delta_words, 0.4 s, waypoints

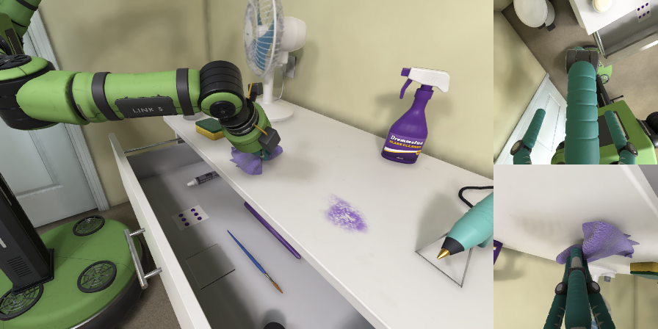R 48 261 480, 36 75 56, -85 51 -12, 4. L -349 -46 890, 0 100 0, 56 0 -83, 102. Camera 515, 1 52 85, 100 -3 0

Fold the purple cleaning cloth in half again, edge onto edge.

R right 6 down 19 near 14 tipaway 0 close 4 L right 0
